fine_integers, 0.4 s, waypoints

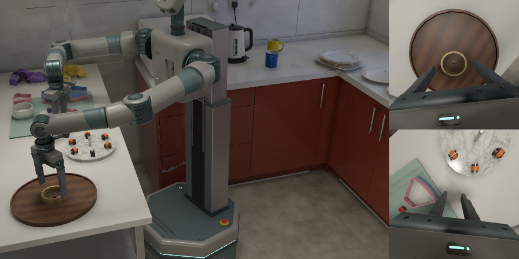R 568 -225 92, 0 1 -100, 86 50 0, 44. L 798 210 62, 0 0 -100, -26 97 0, 120. Base. Camera 1265 1702 1104, -53 -70 -48, -79 61 0
56767,-22484,9169,-15652,-27225,-93,4381,79750,20977,6196,4083,-31139,7,12000,0,0,0

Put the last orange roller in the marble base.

55907,-37259,7592,-19186,-24907,-69,4381,79740,20972,6203,4086,-31139,-5,12000,5,4,-2
